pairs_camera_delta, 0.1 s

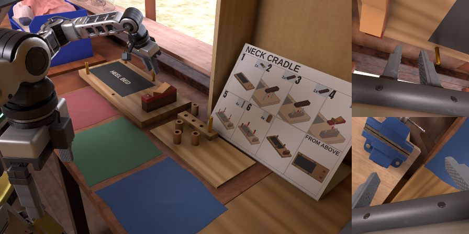R -195 100 497, -1 83 56, 8 -55 83, 110. L -83 -173 1134, 26 61 75, -71 -40 58, 28. Base. Camera 1517, 1 -83 -56

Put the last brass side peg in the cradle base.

R: position x=+0 y=+0 z=+0 | L: position x=+26 y=+19 z=-29 rotation rx=-1.5 ry=+0.4 rz=+1.6 | base forward=+0 left=+0 turn_left=+0.0
